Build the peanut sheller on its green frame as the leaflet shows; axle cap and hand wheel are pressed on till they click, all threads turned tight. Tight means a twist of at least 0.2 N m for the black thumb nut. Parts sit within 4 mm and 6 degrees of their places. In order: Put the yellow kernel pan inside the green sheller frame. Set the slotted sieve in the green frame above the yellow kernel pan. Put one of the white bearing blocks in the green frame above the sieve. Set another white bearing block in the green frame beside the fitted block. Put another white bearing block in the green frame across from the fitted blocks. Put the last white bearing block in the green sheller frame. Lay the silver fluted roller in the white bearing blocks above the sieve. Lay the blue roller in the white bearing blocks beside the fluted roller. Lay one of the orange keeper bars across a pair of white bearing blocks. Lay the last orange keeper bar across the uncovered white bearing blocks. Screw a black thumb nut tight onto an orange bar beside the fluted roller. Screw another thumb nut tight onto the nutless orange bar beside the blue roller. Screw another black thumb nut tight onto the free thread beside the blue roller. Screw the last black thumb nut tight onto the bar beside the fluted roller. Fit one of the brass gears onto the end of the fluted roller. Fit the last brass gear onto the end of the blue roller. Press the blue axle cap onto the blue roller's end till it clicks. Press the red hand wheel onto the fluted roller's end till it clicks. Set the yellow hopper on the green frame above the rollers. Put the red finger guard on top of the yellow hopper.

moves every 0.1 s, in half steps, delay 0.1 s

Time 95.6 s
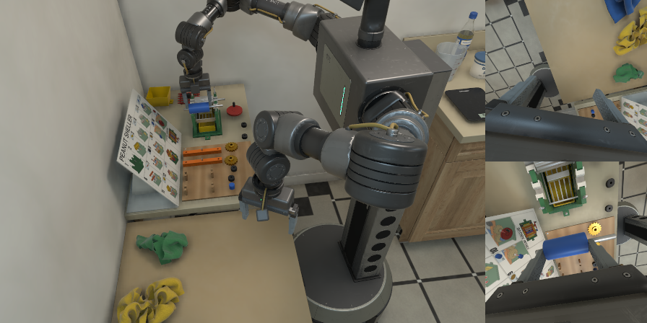C544 R444712554500600500600500509079e482621595 L503687388500600500409500541110e543597346

R502514617
R501534588
R502552555
R500556523
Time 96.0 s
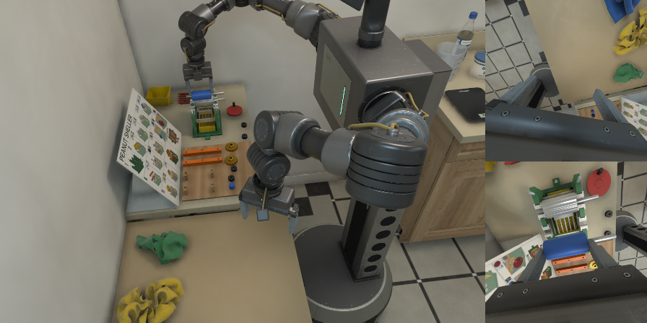C544 R444714575500600500600500509079e491624608 L503687388500600500409500541110e543597346

R499546505
R499526498
hold
hold
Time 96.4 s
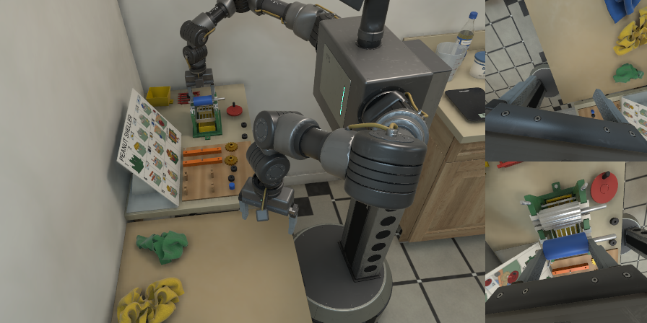C544 R444725580500600500600500509079e490630609 L503687388500600500409500541110e543597346

hold
hold
R501508497
R501516497
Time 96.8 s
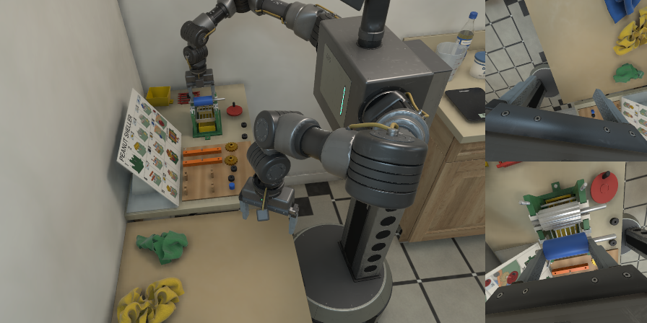C544 R444725580500600500600500509079e490630609 L503687388500600500409500541110e543597346

R502522499
R500522500
R500522500
R500522500
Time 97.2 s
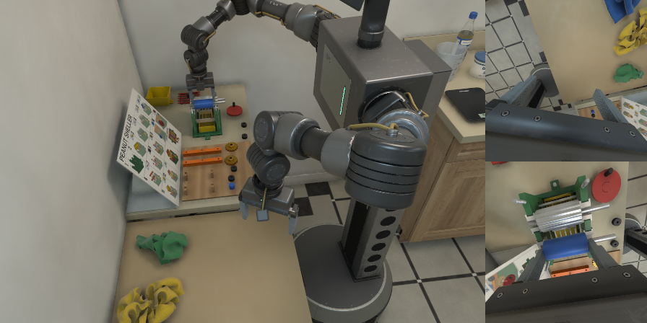C544 R444730580500600500600500509079e490632609 L503687388500600500409500541110e543597346

R500522500
R500518500
R502510499
hold
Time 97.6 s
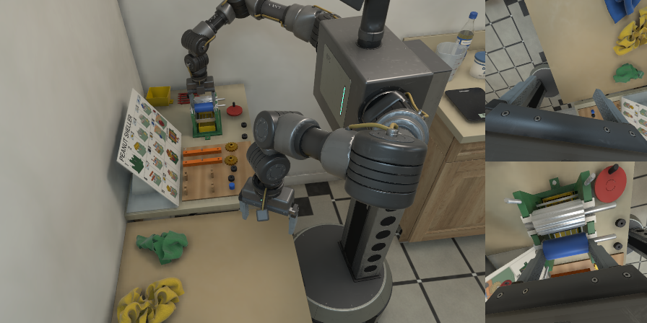C544 R444734580500600500600500509079e489635608 L503687388500600500409500541110e543597346

hold
hold
R500500500500500500511
hold
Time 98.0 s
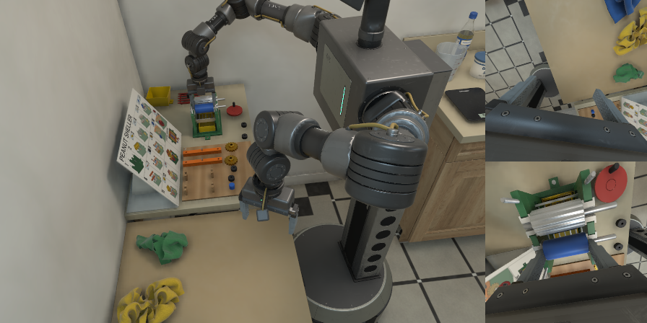C544 R444735580500600500600500509079e489635608 L503687388500600500409500541110e543597346

hold
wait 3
R500480500
R500460500
R500446500
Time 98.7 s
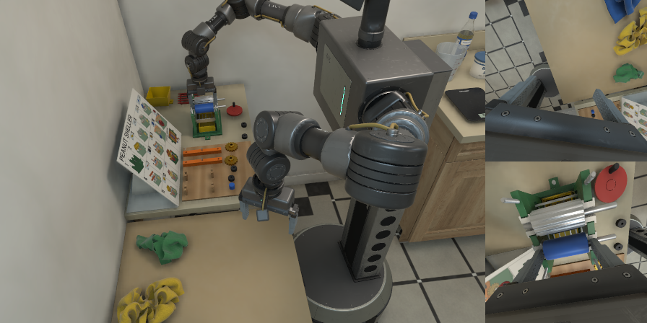C544 R444735580500600500600500509090e489635608 L503687388500600500409500541110e543597346

R503450501
R501468502
R500486500
hold
